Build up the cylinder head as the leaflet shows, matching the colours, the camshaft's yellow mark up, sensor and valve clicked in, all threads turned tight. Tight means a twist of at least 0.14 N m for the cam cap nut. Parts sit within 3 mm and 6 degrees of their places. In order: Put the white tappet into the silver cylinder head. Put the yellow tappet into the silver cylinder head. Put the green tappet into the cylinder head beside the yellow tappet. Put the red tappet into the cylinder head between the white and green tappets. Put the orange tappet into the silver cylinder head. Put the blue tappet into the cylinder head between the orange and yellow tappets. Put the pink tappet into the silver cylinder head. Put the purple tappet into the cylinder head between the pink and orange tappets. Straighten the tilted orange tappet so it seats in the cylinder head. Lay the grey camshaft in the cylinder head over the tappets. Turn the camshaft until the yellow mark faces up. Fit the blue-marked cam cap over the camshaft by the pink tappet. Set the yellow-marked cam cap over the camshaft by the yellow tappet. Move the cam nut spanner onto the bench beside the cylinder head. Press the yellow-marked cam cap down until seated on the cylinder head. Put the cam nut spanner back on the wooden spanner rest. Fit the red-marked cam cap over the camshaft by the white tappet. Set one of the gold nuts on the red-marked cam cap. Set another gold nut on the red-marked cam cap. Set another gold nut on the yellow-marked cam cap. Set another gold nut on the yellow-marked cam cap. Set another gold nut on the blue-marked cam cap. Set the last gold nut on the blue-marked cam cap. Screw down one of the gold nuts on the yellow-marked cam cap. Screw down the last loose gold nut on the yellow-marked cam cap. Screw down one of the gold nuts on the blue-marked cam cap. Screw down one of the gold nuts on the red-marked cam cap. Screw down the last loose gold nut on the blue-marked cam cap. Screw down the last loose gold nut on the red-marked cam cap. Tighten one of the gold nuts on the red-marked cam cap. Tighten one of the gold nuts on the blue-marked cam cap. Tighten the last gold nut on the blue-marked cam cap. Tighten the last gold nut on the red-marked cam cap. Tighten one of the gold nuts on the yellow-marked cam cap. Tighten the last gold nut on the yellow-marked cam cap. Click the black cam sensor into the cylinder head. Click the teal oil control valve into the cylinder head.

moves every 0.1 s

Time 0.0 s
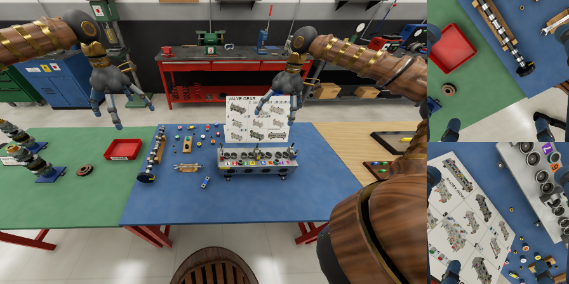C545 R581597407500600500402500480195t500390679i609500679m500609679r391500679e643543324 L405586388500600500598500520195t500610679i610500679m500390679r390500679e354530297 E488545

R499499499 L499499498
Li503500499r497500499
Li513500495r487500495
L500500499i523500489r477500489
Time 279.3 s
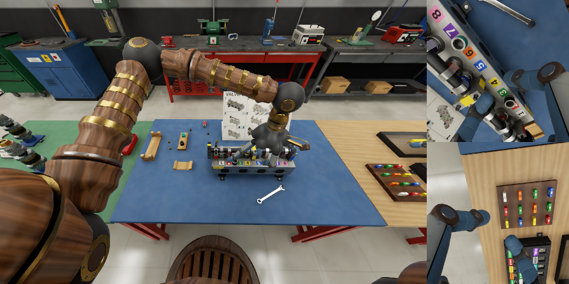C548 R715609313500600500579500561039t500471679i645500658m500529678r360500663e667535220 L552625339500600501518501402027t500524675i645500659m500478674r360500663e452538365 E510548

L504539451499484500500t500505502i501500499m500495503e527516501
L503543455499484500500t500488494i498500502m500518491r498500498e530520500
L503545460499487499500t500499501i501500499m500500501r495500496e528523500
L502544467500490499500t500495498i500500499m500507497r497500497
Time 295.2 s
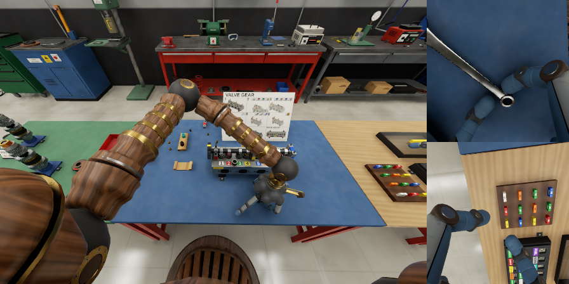C548 R715610313500600500579500561039t500471679i645500658m500529678r360500663e667536220 L558673315500600500544500410021t500520663i646500657m500480663r356500659e474565364 E510548

Lm500505500
Lt500495500m500505500
Lt500495500m500505500
Lt500495500m500505500
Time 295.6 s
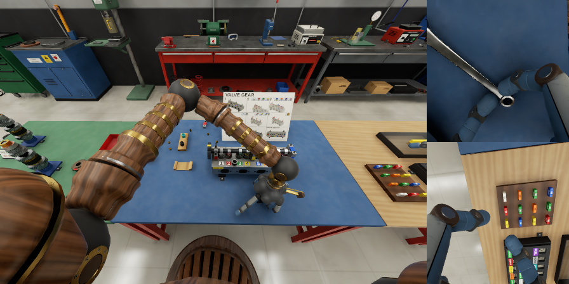C548 R715610313500600500579500561039t500471679i645500658m500529678r360500663e667536220 L558673315500600500544500410008t500513663i646500657m500486663r356500659e474565364 E510548

Lt500495500m500505500
Lt500499499m500502499
Lt500498497i498500501m500505496r500500499
Lt500496495i495500505m500508493r504500503
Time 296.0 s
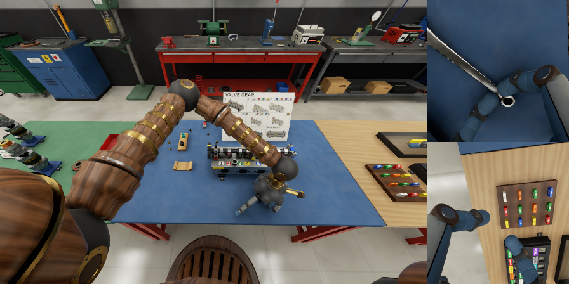C548 R715610313500600500579500561039t500471679i645500658m500529678r360500663e667536220 L558673315500600500544500410006t500513663i644500659m500487664r358500661e474565364 E510548

Lt500494495i492500506m500509493r507500506
Li492500506m500508493r507500505
Li492500506m500509493r506500504
Li492500506r505500503
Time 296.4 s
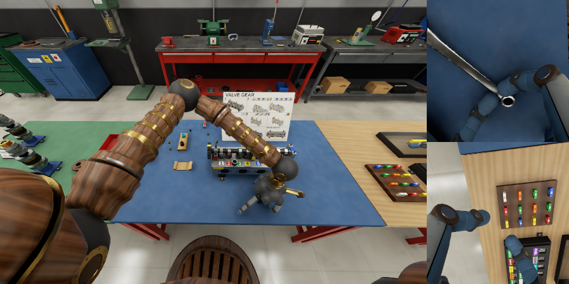C548 R715610313500600500579500561039t500471679i645500658m500529678r360500663e667536220 L558673315500600500544500410006t500513663i637500665m500487663r367500668e474565364 E510548

Li492500505r508500505
Li492500505r508500505
Li492500505r508500505
Li492500505r508500505
L499501500
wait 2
L499500499i492500505
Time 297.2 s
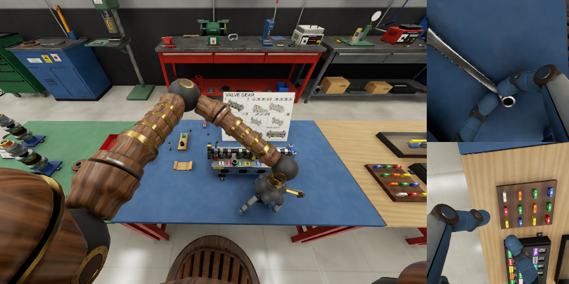C548 R715610313500600500579500561039t500471679i645500658m500529678r360500663e667536220 L558673316500600500544500410006t500513663i633500667m499487663r370500670e474564364 E510548

L499498499
L499496500
L499494500i492500505
L499492499i492500505r504500502
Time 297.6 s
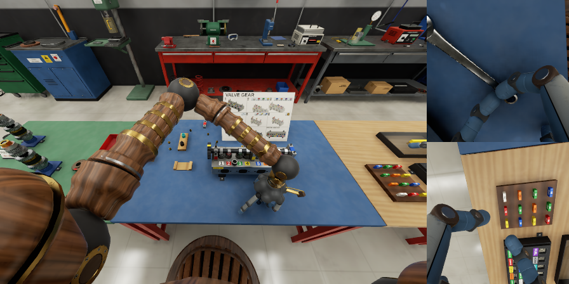C548 R715610313500600500579500561039t500471679i645500658m500529678r360500663e667536220 L558671316500600500544500410000t500508660i627500671m500492659r376500674e473564364 E510548

L499490499t500498499i491500505m500503498r503500501e502493499
L499489499i492500504e502491499
L499489499t500501503i524500483m500498504r476500483
L499489499t500498503m500501504
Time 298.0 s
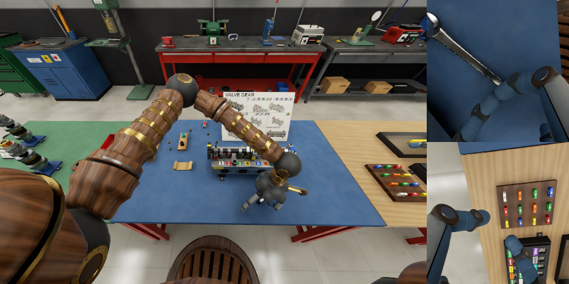C548 R715610313500600500579500561039t500471679i645500658m500529678r360500663e667536220 L558667316500600500544500410000t500509661i623500674m500492660r374500672e473560364 E510548

L499490499t500497502
L499493499t500499499i508500494m500501499
Lt500497498i499500501m500504497r502500501
Li493500506m500505497r506500505
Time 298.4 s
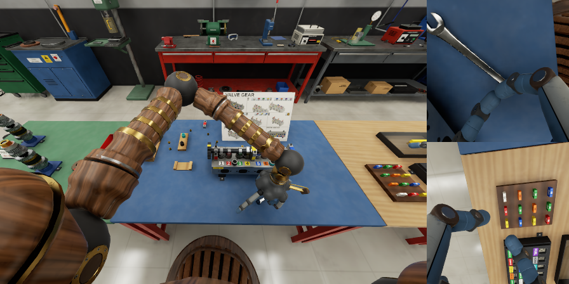C548 R715610313500600500579500561039t500471679i645500658m500529678r360500663e667536220 L558664315500600500544500410000t500508663i645500658m500491663r356500659e473559364 E510548

Lt500497498r508500506
Li493500505r506500505
Lt500500498i497500502m500502498r502500502
Lt500506499i503500498m500495499r496500497
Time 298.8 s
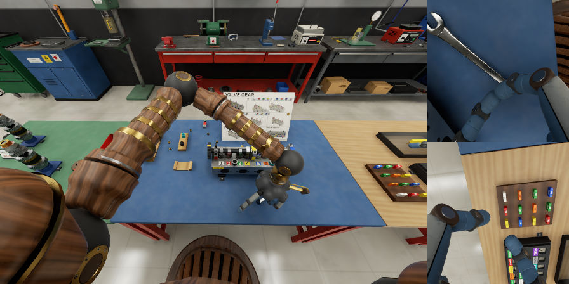C548 R715610313500600500579500561039t500471679i645500658m500529678r360500663e667536220 L558664315500600500544500410000t500508663i637500665m500492663r363500665e473559364 E510548

Lt500512500i509500493m500488500r492500494
Lt500512500m500487500r492500494
hold
Lt500503500i502500498
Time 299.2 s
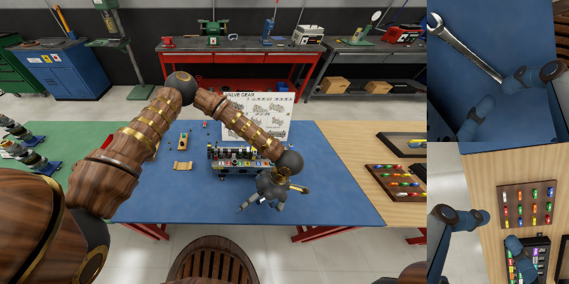C548 R715610313500600500579500561039t500471679i645500658m500529678r360500663e667536220 L558664315500600500544500410021t500521663i645500658m500480662r354500658e473559364 E510548

hold
hold
L499501499
L499505499
L499509500
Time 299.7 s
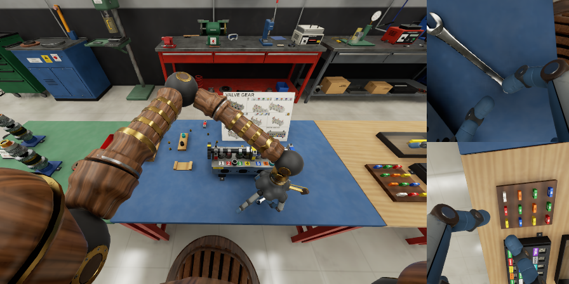C548 R715610313500600500579500561039t500471679i645500658m500529678r360500663e667536220 L558665315500600500544500410023t500521663i646500658m500479663r355500658e473559364 E510548

L499512500
L499514500
L499514499
L499512499e502507500
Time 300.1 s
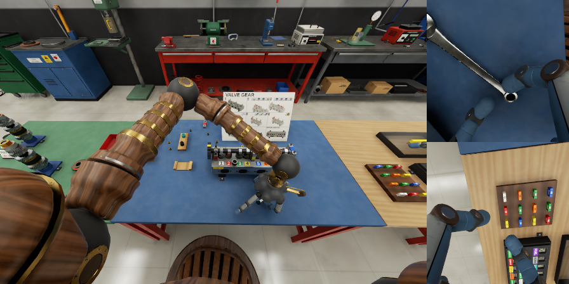C548 R715610313500600500579500561039t500471679i645500658m500529678r360500663e667536220 L558671316499600500544500410023t500521663i646500658m500479663r355500658e473564364 E510548

L499509499e504503499
L499505499e502504500
Le501504500
hold
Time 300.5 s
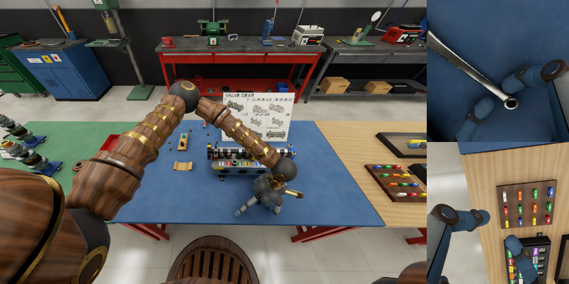C548 R715611313500600500579500561039t500471679i645500658m500529678r360500663e667536220 L558675315500600500544500410023t500521663i646500658m500479663r355500658e474566364 E510548

hold
Lt500496500m500504500
Lt500495500m500505500
Lt500495500
Lt500495500m500505500
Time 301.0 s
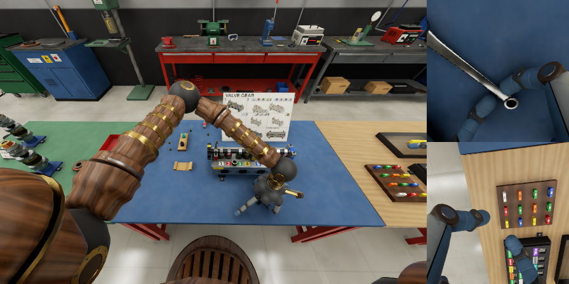C548 R715611313500600500579500561039t500471679i645500658m500529678r360500663e667536220 L558675315500600500544500410014t500517663i646500658m500483663r355500658e474566364 E510548

Lt500495500m500505500
Lt500495500m500505500
Lt500499500m501500500
Lt500499498i499500501m500503497r500500499
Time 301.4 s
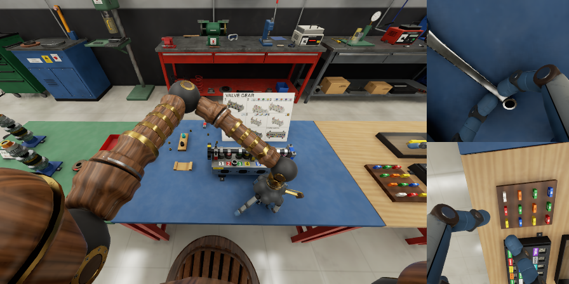C548 R715610313500600500579500561039t500471679i645500658m500529678r360500663e667536220 L558675315500600500544500410008t500513663i646500658m500485663r355500658e474566364 E510548

Lt500498497i494500505m500505496r503500502
Li492500506r505500504
Lt500497498i492500506r503500503
Li492500506r501500501
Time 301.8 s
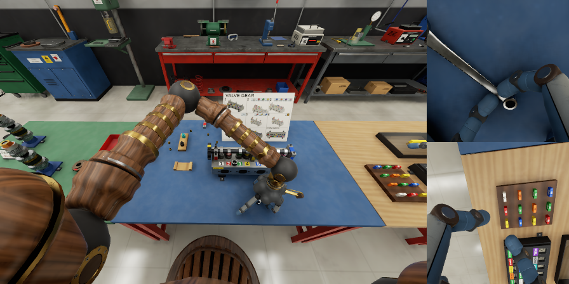C548 R715610313500600500579500561039t500471679i645500658m500529678r360500663e667536220 L558674316500600500544500410006t500512662i640501662m499487662r362500664e474566364 E510548

hold
Li493499505r502500501
L498500499500500500500i493499505
L498499499
L499497500i494499505r505500504
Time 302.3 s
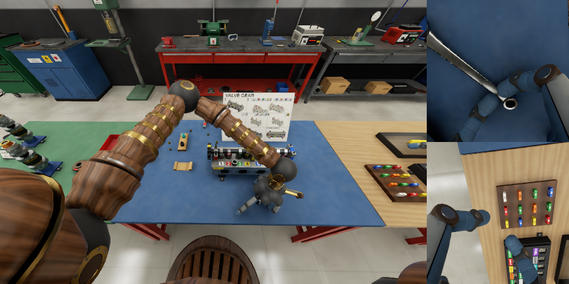C548 R715611313500600500579500561039t500471679i645500658m500529678r360500663e667536220 L558674315500600500544500410006t500512662i638501664m499487662r362500664e474566364 E510548

L499495500i494499505r507500505
L499493500i493499505r505500504
L499491499i495500503r501500501
L499490499r500500499
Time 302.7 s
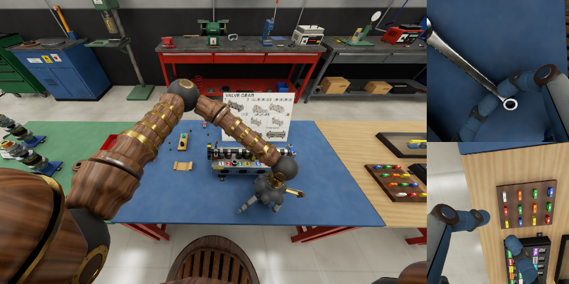C548 R715610313500600500579500561039t500471679i645500658m500529678r360500663e667536220 L558672315500600500544500410006t500512662i631500669m499487662r367500669e473564364 E510548

L499489499i497500502m501505497r498500498
L499490499t500497498i495500503m501506496r500500499e502492499
L499490500t500496497i493500504r507500504
L499491499i493500504m501507496
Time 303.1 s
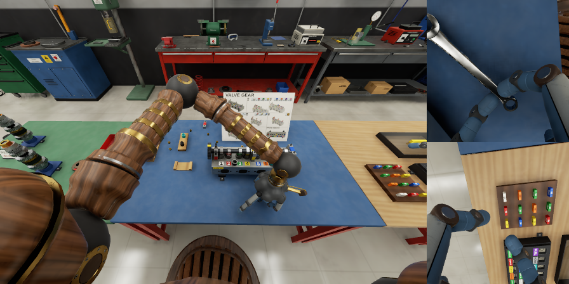C548 R715610313500600500579500561039t500471679i645500658m500529678r360500663e667536220 L558667315500600500544500410006t500513663i626500672m500487662r369500669e473561364 E510548

Li493500504r508500505
Li493500503r509500505
hold
Lt500495496i496500501r506500503
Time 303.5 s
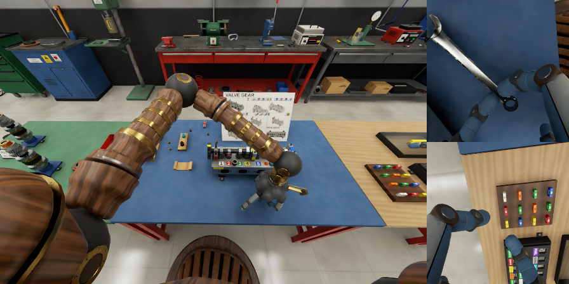C548 R715610313500600500579500561039t500471679i645500658m500529678r360500663e667536220 L558666315500600500544500410006t500513663i617500676m500487662r380500675e473560364 E510548

Re500507504 L500498500i498500501r505500502
L500494500
L500490500
L501487500
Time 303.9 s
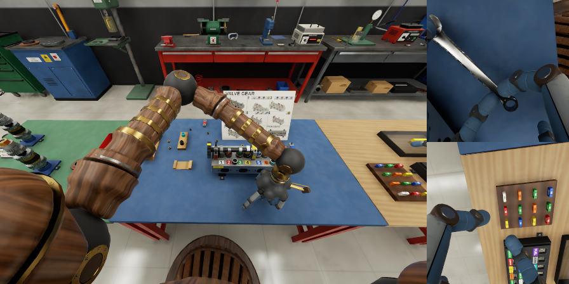C548 R715608313500600500579500561039t500471679i645500658m500529678r360500663e666535220 L558662316500600500544500410006t500513663i616500677m500487662r384500677e472558364 E510548

L502486501
L504482502
L505480502e503489498
L506480503e503488498
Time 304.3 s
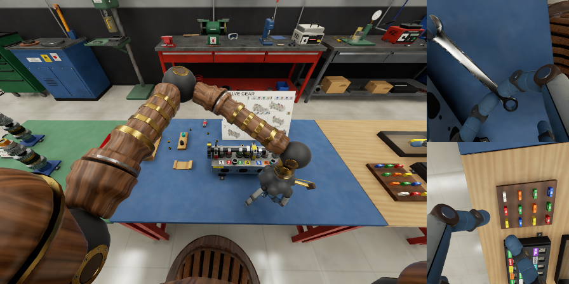C548 R715608313500600500579500561039t500471679i645500658m500529678r360500663e666535220 L560655317500600500544500410006t500513663i616500677m500487662r384500677e472554364 E510548

L507481503e504492498
L508482504e504493498
L509482504e506492497
L510483504
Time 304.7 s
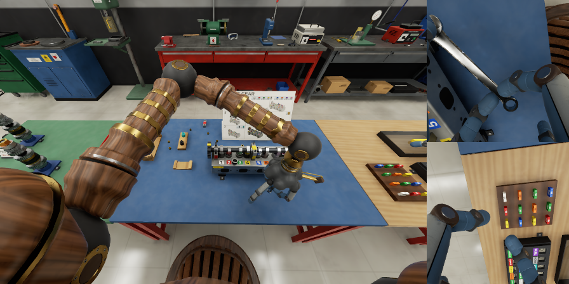C548 R715608313500600500579500561039t500471679i645500658m500529678r360500663e666535220 L564647319500600500544500410006t500513663i616500677m500487662r384500677e473550363 E510548

L510485504
L510487505
L509489505
L506492503
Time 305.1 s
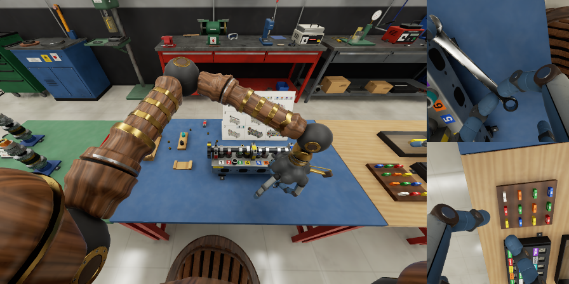C548 R715608313500600500579500561039t500471679i645500658m500529678r360500663e666535220 L569641321500600500544500410006t500513663i616500677m500487662r384500677e476548362 E510548

L504494502
hold
hold
L497503498500502499500
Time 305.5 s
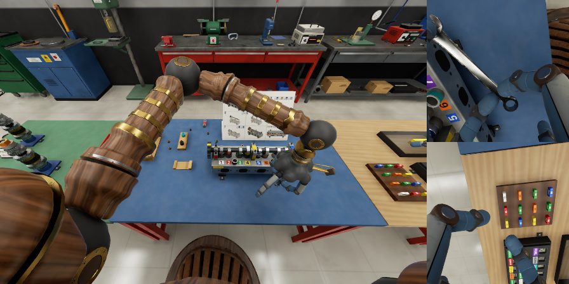C548 R715608313500600500579500561039t500471679i645500658m500529678r360500663e666535220 L570640322500600500544500410006t500513663i616500677m500487662r384500677e476547361 E510548

L495506497500504499500
L491510496500507500500
L489514495501509500500e500507501
L487517494500510500500e497507502
